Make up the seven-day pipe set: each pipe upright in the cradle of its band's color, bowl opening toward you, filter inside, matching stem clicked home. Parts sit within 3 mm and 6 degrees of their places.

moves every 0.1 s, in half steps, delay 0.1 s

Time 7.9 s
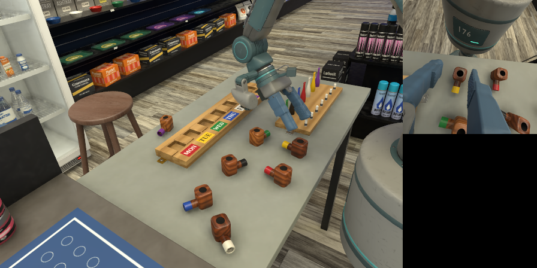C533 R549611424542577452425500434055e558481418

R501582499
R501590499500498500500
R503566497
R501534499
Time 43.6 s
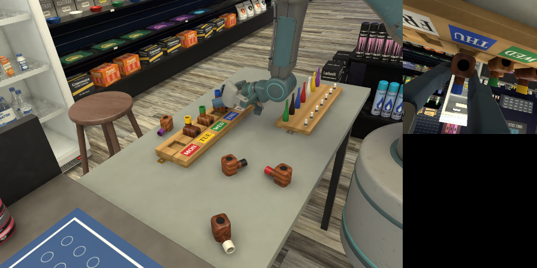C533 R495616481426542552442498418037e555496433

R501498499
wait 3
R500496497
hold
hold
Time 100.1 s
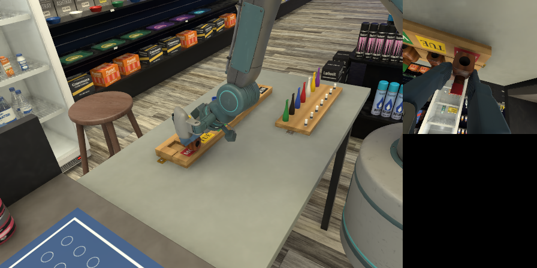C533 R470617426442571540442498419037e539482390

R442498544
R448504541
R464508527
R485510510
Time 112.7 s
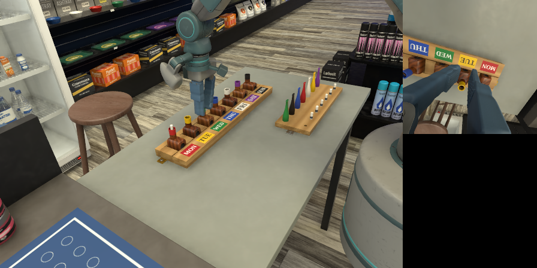C533 R487606445497600498440497420021e548481406

R614496527
R614496527
R614496527503500497500
R614498527
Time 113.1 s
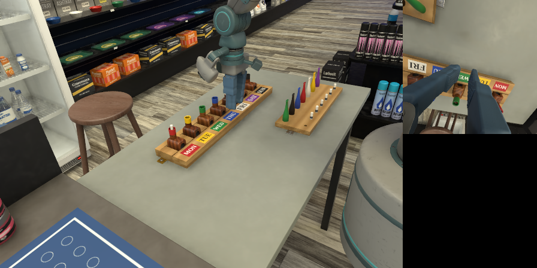C533 R511606452497600498440497420021e560473408

R614498527
R614498527
R613496529
R614496527
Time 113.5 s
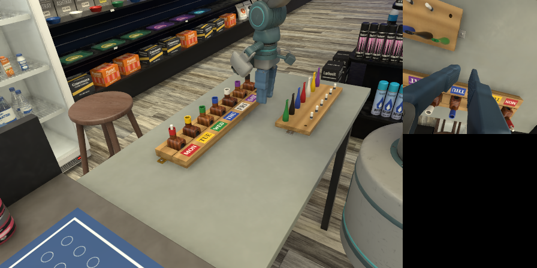C533 R535606457498600499440498420021e572468410

R611498528501500496500
R611500528
R610508526
R600528525
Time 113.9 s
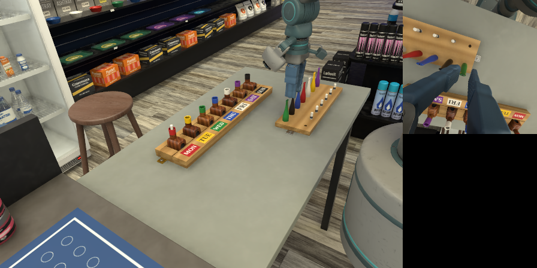C533 R559606463499600499440498420021e584466412

R584552521
R556564514503498497500
R530564506
R511548500
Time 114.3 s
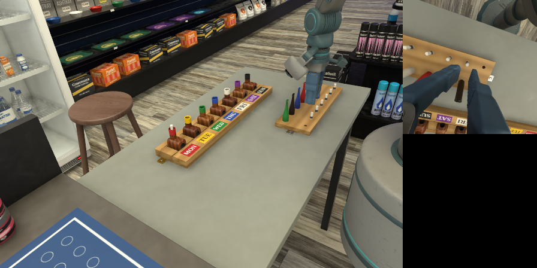C533 R574617467499600500441499419021e590470421

R501528499
R500512497
R500502497
hold
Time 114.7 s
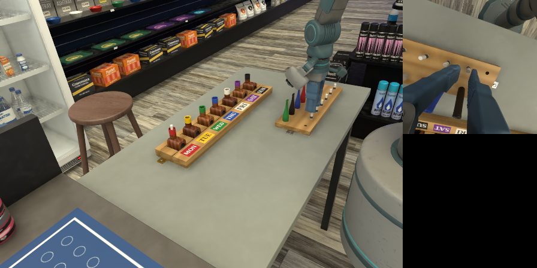C533 R575623467500600500441500419021e588474426

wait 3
R497498497
hold
R497498497
hold
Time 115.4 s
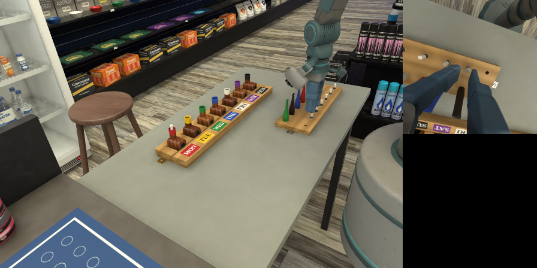C533 R575623467500600500441500419021e588474426

hold
R500510497
R501522496
R501528496
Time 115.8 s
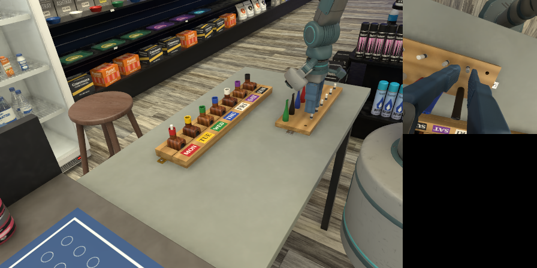C533 R574624467500600500441500419021e588474427

R500526497
R501518499
R501508499
hold
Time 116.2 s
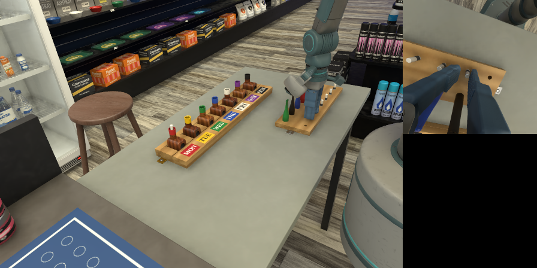C533 R575630467500600500441500419021e587478431

hold
R500498497500502500479
hold
R500498497500500500500
hold
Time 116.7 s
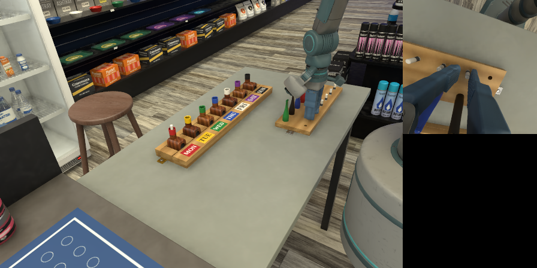C533 R575630467500600500440500420019e587478431

R500498497
hold
hold
hold
R500484497
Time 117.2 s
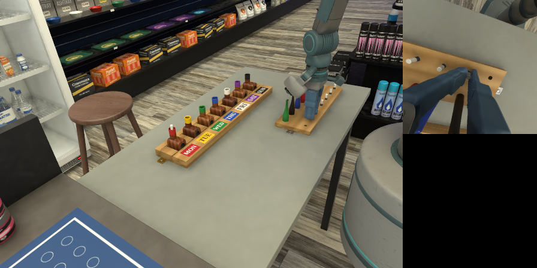C533 R575630468500600500440500420007e587478431

R499466499
R496436496
R490414496
R473404494
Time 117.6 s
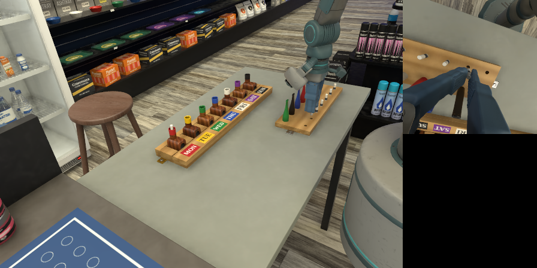C533 R574621467500600500440500420007e588474426

R454408493
R429424491497500500500
R410444487
R398468486
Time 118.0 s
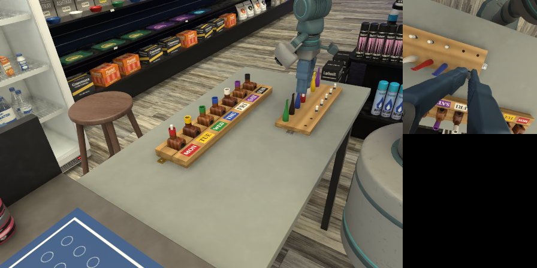C533 R563603466500600500440500420007e588465412

R393484485
R391494485497500503500
R391498485
R391502485
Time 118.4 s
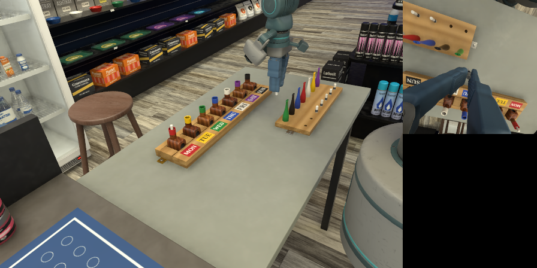C533 R540600463500600499440499420007e579466410

R391502485
R391500485499500504500
R391500485
R391502485
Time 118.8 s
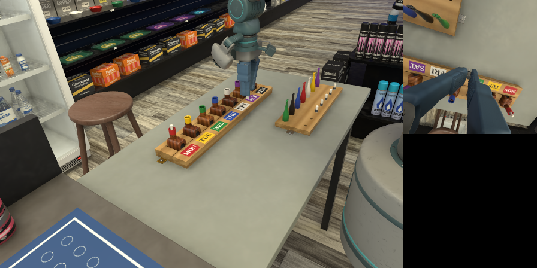C533 R517600461499600498440498420007e567471410

R391502485
R392500487497500503500
R395500486
R398502486
